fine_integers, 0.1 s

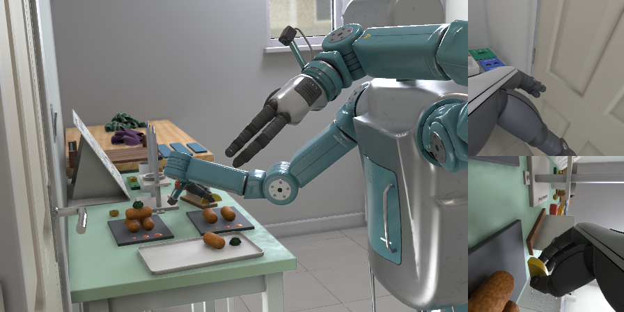R 471 -578 62, -66 -32 -68, 34 -93 11, 19, tips 15 29 125, 22 64 126, 4 63 125. L 465 329 378, 73 -21 -65, -25 -97 3, 96, tips 15 12 123, 21 -106 124, 4 -106 125. Base. Camera 564 1204 537, -10 -98 -20, -99 11 -5
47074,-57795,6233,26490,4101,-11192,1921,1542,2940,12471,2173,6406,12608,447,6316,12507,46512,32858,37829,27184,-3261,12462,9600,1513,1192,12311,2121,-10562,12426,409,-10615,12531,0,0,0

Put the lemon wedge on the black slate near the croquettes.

46614,-58925,4927,27089,2352,-11454,424,1665,3452,12365,2124,5899,12507,449,6311,12510,46512,32864,37827,27185,-3260,12458,9600,1512,1192,12311,2121,-10561,12426,409,-10614,12531,0,2,0
